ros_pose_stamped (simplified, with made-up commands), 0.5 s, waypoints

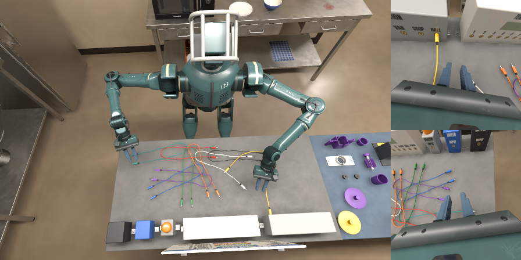R 412 -412 176, 61 19 -77, 29 -96 0, 23. L 560 244 97, 63 -16 -76, -22 -98 2, 22. Base. Camera 748 -69 1159, -45 -2 -89, 1 100 -2
right_pose: {position: {x: 0.4123, y: -0.4123, z: 0.1758}, orientation: {x: -0.930, y: -0.138, z: -0.336, w: 0.053}}
right_gripper: {position: 0.0225}
left_pose: {position: {x: 0.5596, y: 0.2441, z: 0.0965}, orientation: {x: 0.932, y: -0.100, z: 0.345, w: 0.047}}
left_gripper: {position: 0.0215}
base: {forward: 0.0000, left: 0.0000, turn_left: 0.000}

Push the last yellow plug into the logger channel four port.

left_pose: {position: {x: 0.3948, y: 0.1291, z: 0.0633}, orientation: {x: 0.872, y: -0.344, z: 0.322, w: 0.137}}
